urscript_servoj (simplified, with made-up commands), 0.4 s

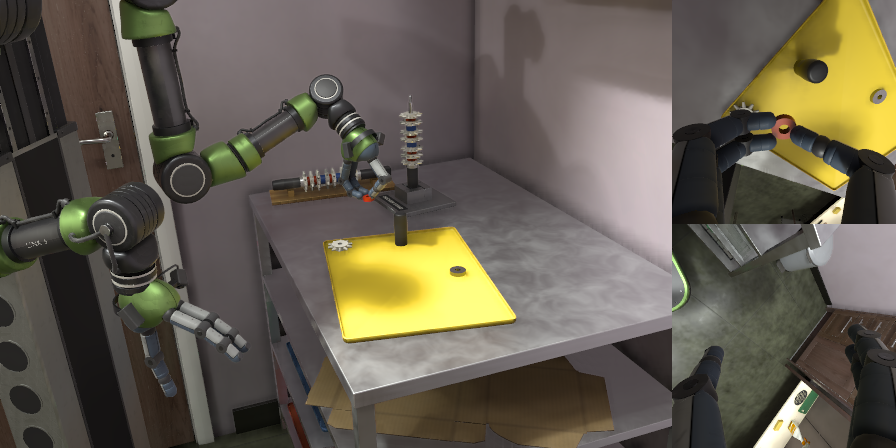R joints 4 -35 140 0 -110 1, 304 -239 904, 57 -5 -82, 82 -7 57, 126, tips 0 -75 146, 12 74 147, -12 74 147. L joints 38 -6 119 45 -91 121, 428 372 919, 13 -8 -99, 85 -51 15, 12, tips 0 14 128, 12 -16 131, -12 -14 130. Torso joints 660. Base. Camera 699 -939 1435, -24 89 -39, 97 22 -7
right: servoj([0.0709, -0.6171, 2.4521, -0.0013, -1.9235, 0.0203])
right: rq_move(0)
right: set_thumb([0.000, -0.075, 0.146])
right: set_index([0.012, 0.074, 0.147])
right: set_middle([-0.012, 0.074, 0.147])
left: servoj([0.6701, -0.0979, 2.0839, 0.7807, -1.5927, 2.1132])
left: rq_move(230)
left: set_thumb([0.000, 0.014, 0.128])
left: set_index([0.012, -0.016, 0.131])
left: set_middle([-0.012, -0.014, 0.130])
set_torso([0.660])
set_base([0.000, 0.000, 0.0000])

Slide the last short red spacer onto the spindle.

left: servoj([0.7986, 0.1433, 2.0733, 0.7654, -1.7308, 2.3023])
left: rq_move(255)
left: set_thumb([0.000, 0.008, 0.125])
left: set_index([0.012, -0.009, 0.127])
left: set_middle([-0.012, -0.010, 0.128])
